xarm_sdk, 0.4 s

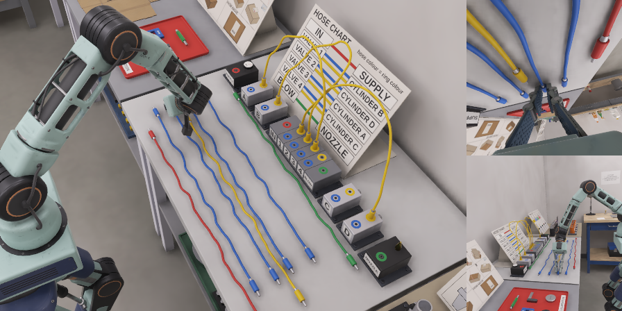R 489 344 23, -1 71 -70, -100 -1 0, 12. Base. Camera 149 -757 1121, 29 58 -76, 90 -44 0
arm.set_servo_cartesian([488.6, 343.9, 22.8, -179.9, 45.3, -89.3])
arm.set_gripper_position(75)
base.move(0.0, 0.0, 0.0)

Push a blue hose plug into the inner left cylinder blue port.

arm.set_servo_cartesian([492.9, 341.1, 50.8, -173.8, 39.6, -80.5])
arm.set_gripper_position(2)
